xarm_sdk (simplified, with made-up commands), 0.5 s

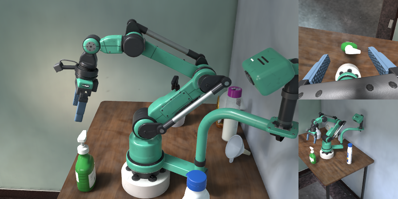R 102 -146 254, 19 -22 -96, -68 -73 3, 76. Camera 615 394 636, -76 -47 -44, -53 85 0
arm.set_servo_cartesian([102.3, -145.5, 254.4, 178.2, -16.6, -42.5])
arm.set_gripper_position(848)

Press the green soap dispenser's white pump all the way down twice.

finish()
